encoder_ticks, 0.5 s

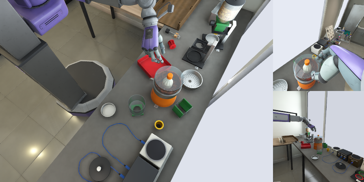R joints 75 89 120 -41 -66 109, 123 -716 305, 13 -46 -88, -96 -27 0, 40, tips 15 19 122, 24 75 123, 6 75 123, -9 31 78, -19 32 71. Torso joints 673. Base. Camera -296 -878 849, 35 26 -90, 56 -83 -2
2905,3055,120,1583,1300,3286,40,15,19,122,24,75,123,6,75,123,-9,31,78,-19,32,71,673,0,0,2048

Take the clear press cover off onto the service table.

2926,3038,152,1584,1327,3281,38,15,21,122,24,74,123,6,74,123,-9,32,77,-18,33,71,673,0,0,2048
